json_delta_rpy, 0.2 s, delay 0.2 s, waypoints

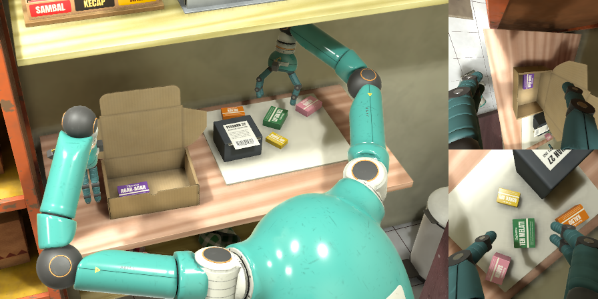R 573 -375 985, -15 25 -96, 87 50 0, 90, tips 0 -54 145, 12 53 147, -12 53 147. L 505 306 1102, 33 -15 -93, 85 -37 37, 126, tips 0 75 145, 12 -74 147, -12 -74 147. Base. Camera -589 774 2194, 58 -47 -66, -61 -79 2

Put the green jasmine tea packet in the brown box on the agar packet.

{"right": {"position": {"x": 1.4, "y": 1.5, "z": -0.1}, "rotation": {"roll": -0.5, "pitch": 0.0, "yaw": -0.2}, "thumb": {"thumb_x": 0.0, "thumb_y": -0.9, "thumb_z": -0.1}, "index": {"index_x": 0.0, "index_y": 0.4, "index_z": 0.0}, "middle": {"middle_x": 0.0, "middle_y": 0.4, "middle_z": 0.0}}, "left": {"position": {"x": 0.1, "y": -0.4, "z": -0.6}, "rotation": {"roll": 0.1, "pitch": 0.1, "yaw": -0.2}}, "base": {"forward": -0.3, "left": 0.2, "turn_left": 0.0}}
